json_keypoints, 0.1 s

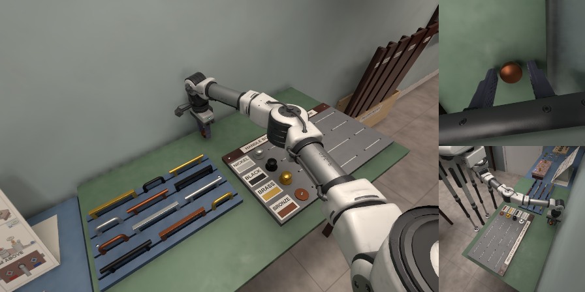R 933 -54 26, 0 0 -100, 100 5 0, 46. Base. Camera 310 203 613, 63 -32 -71, -53 -85 -8
{"arm": {"points": [932.7, -54.3, 145.7, 900.2, -55.6, 25.6, 966.0, -52.2, 25.8]}, "base": [0.0, 0.0, 0.000]}

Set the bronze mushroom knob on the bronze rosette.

{"arm": {"points": [932.6, -54.3, 141.7, 900.1, -55.6, 21.5, 966.0, -52.3, 21.8]}, "base": [0.0, -0.1, 0.000]}
